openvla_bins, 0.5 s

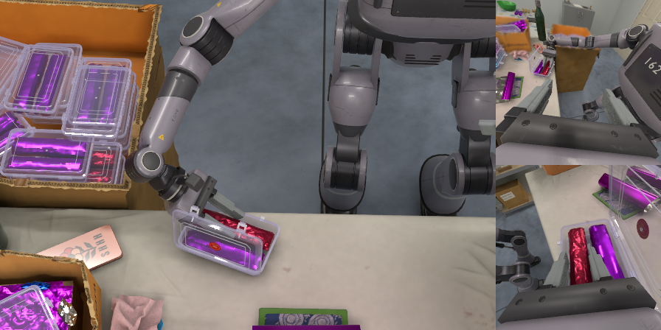R -31 115 1604, 78 55 30, -37 79 -50, 39. L 404 -102 1349, -82 -5 57, 37 -80 47, 94. Camera 1448, -3 -54 -84

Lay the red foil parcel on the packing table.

128 111 106 126 131 126 95 128 128 128 128 128 128 255
